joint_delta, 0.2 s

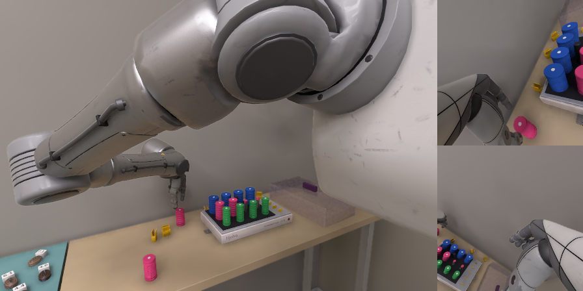R joints 91 72 -46 122 -95 99 -111, 485 -179 530, 0 0 -100, 100 0 0, 104, tips 9 -10 133, 25 112 135, 7 113 135, -11 113 131. L joints 47 47 -65 97 46 -45 30, 685 165 92, 0 -1 -100, -81 58 0, 28, tips 14 -20 134, 17 -82 136, 6 -47 80, -11 -44 71. Torso joints 826. Base. Camera -109 379 466, 88 -42 -21, -43 -90 -2

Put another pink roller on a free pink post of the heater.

L496498499494495505498499t500501500i500500500m500500500r500500500 B500500500
